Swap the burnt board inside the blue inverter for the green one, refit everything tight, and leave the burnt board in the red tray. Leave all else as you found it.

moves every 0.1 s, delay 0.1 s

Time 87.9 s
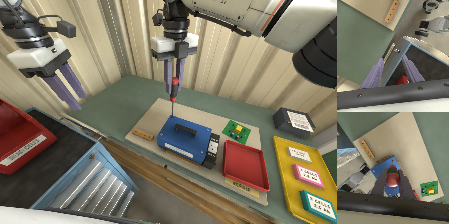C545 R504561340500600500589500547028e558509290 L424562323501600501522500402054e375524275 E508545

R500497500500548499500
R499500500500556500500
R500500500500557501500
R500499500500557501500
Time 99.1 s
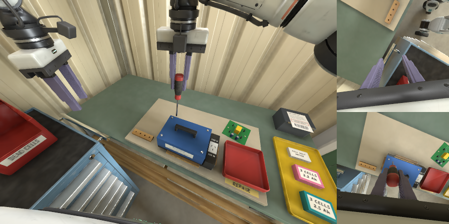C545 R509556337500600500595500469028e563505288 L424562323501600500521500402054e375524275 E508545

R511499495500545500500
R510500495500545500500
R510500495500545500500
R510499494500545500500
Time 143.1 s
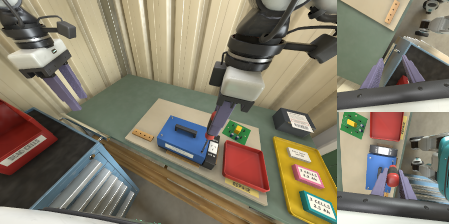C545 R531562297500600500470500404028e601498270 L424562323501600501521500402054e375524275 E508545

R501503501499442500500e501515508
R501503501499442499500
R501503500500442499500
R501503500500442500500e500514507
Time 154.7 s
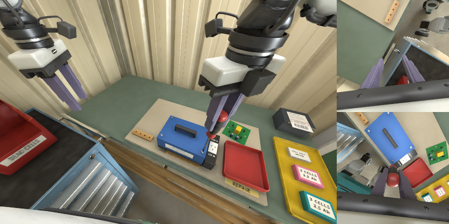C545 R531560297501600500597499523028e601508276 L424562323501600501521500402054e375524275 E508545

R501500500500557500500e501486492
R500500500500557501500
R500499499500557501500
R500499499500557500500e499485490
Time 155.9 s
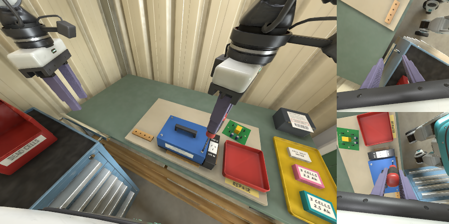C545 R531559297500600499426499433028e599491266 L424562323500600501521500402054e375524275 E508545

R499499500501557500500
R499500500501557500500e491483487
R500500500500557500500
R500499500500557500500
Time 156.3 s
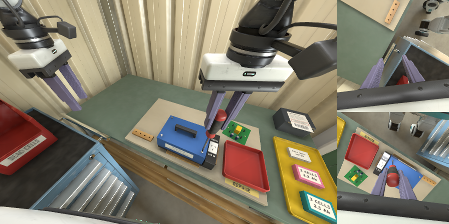C545 R530560297500600500401500514028e596483260 L424562323500600500522500402054e375524275 E508545

R500499500500557500500e486481486
R500501500500553500500
R499505500500533500500
R500509500
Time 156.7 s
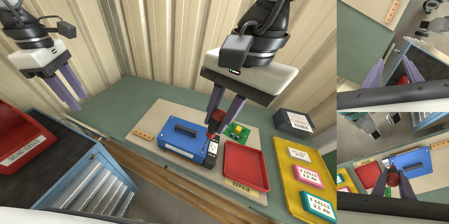C545 R530560297500600501442499581028e590475254 L424562323501600501521500402054e375524275 E508545

hold
R500503500
R500504500500500500500
hold
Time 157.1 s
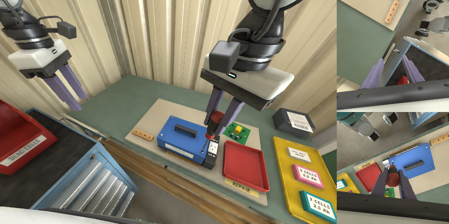C545 R530561297500600501445499583028e589475254 L424562323501600501521500402054e375524275 E508545

hold
R501503500500475500500
R501503500499450500500
R501503500499441500500e514519514
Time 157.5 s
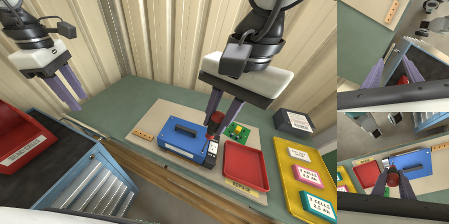C545 R530561297500600501426500567028e591476256 L424562323501600501521500402054e375524275 E508545

R501503500499441500500
R501503500500441500500
R501503500500441500500e512519513
R502503500499441500500
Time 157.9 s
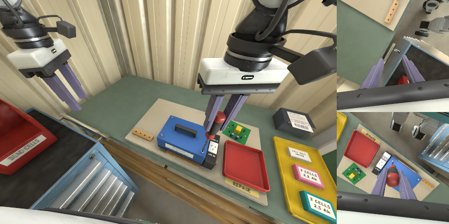C545 R530561297500600501401500485028e596484262 L424562323501600501522500402054e375524275 E508545

R501503500499440500500e509518511
R502503500499441500500
R501503501499441500500
R501503501499441500500e505517511
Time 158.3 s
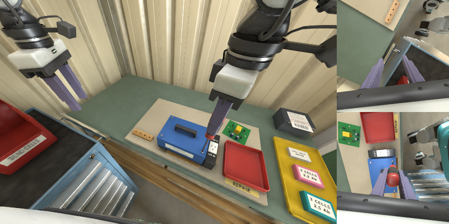C545 R531561297500600500450500413028e599491266 L424562323501600501522500402054e375524275 E508545

R501503501499441500500
R501503500500440500500
R501503500500440500500e503516508
R501503501499441500500
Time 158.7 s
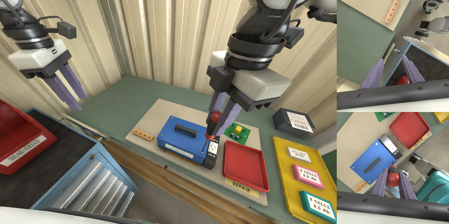C545 R531561297500600501547500412028e601500271 L424562323500600501521500402054e375524275 E508545

R501503501499441500500
R501503501499441499500e501515508
R501503501500441499500
R501503500500441499500
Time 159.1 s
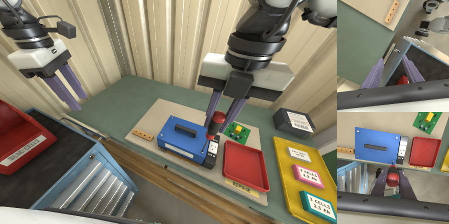C545 R531561297500600500595500469028e601505274 L424562323501600501521500402054e375524275 E508545

R501503501500441499500e500513507
R501503501499441499500
R501503501500445499500
R501498500500469500500
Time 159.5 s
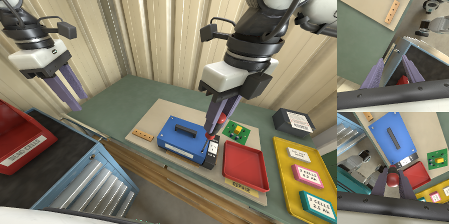C545 R530561297500600500579500562028e601512278 L424562323501600501521500402054e375524275 E508545

R501494500500498500500
R501494500500527499500e500488495
R500497500500548500500e500484493
R500499500500556500500
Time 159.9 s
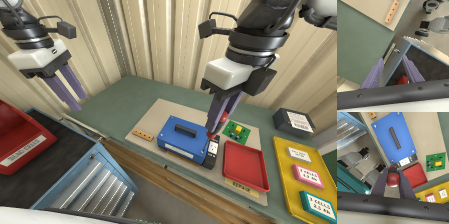C545 R531559297501600500594499533028e601508276 L424562323501600500522500402054e375524275 E508545

R501500500500557500500
R500500500500557501500e501487492
R500499500500557501500
R501499499500557500500
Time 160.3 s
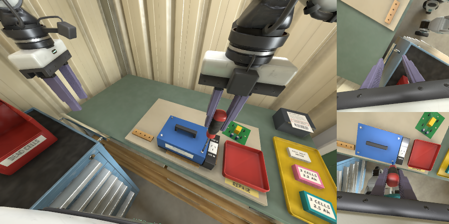C545 R531560297500600499591500458028e601504274 L424562323500600500522500402054e375524275 E508545

R500500500500557500500e499484491
R500500500500557500500
R500499499501557500500
R500499499501557500500e498485490
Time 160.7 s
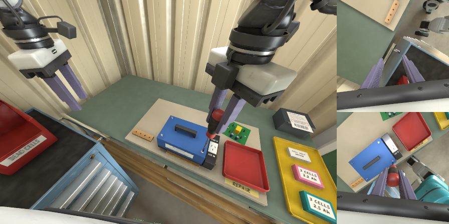C545 R531560297500600499526499404028e601498270 L424562323501600501521500402054e375524275 E508545

R499500500500557501500
R499500500500557501500e496484489
R500500499500557500500
R500499499500557500500
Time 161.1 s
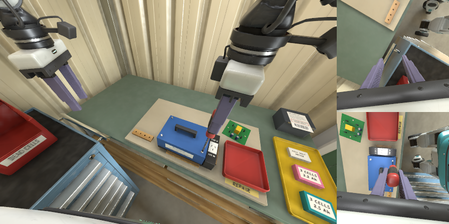C545 R531560297499600500442499418028e599491266 L424562323500600500522500402054e375524275 E508545

R499499500500557500500e492482488
R499500500500557500500
R499500500500557499500
R500500500500557499500
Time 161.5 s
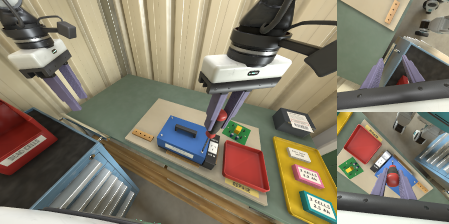C545 R531560297499600500400499492028e597484261 L424562323501600500522500402054e375524275 E508545

R500499501501557500500e487481485
R500499500501557500500
R500500500500553500500
R500505500500533500500e495497499
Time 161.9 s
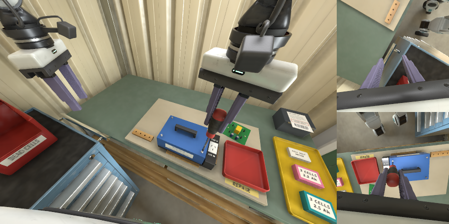C545 R531559297500600501430499571028e591476255 L424562323500600501521500402054e375524275 E508545

R500509500500507500500e504507507
R500507500500477500500
R500503500500453500500
R501503500499443500500
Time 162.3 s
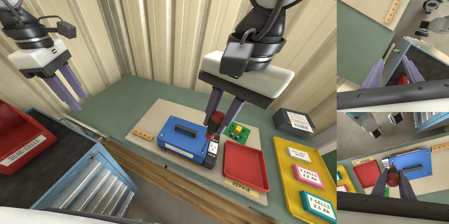C545 R530561297500600501426500567028e591477256 L424562323501600501521500402054e375524275 E508545

R501503500499441500500
R501503500499441500500e512518512
R502503500499441500500
R501503500499441500500
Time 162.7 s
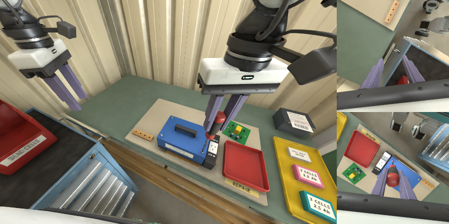C545 R530561297500600500401500485028e596485262 L424562323501600501521500402054e375524275 E508545

R501503500499440500500e508518511
R502503500499440500500
R501503500499441500500
R501503501499441500500e505517510
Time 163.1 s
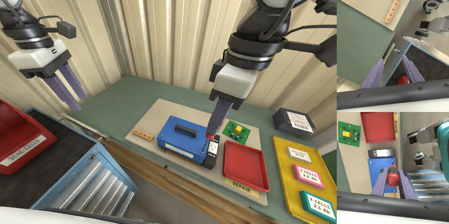C545 R531561297500600500450500413028e600493267 L424562323501600501521500402054e375524275 E508545

R501503501499441500500e503510506
R501503500499441500500
R501503500500441500500e502514508
R501503500500441500500
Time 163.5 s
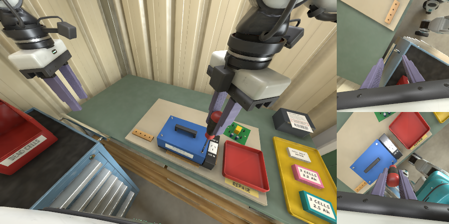C545 R531561297500600500536500407028e601498271 L424562323501600501521500402054e375524275 E508545

R501503501499441500500
R501503501499440499500e500515508
R500503501500440499500
R500503500500441499500
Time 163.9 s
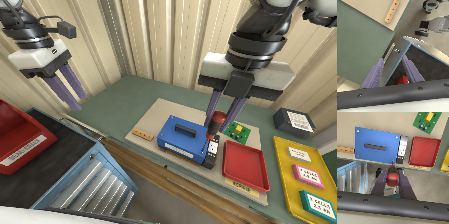C545 R531561297500600500595500470028e602504274 L424562323500600500522500402054e375524275 E508545

R501503500500441499500e500513507
R501503501500441500500
R501503501500445499500
R500503501500466499500
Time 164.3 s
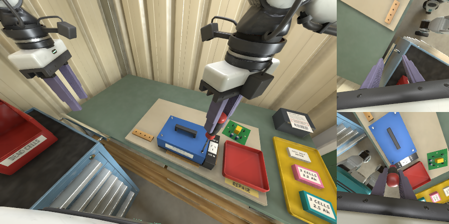C545 R531561297500600500584500554028e601510277 L424562323501600501521500402054e375524275 E508545

R501503501500487499500
R501504500
hold
R501503501500501500500
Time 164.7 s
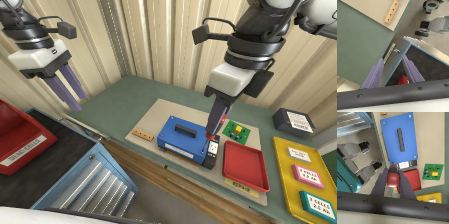C545 R530561297500600501571500570028e601513278 L424562323501600501521500402054e375524275 E508545

R501498501500504500500e500495498
R501494500500510499500e499491497
R500494500500529499500e499489496
R500497500500547500500e501487494
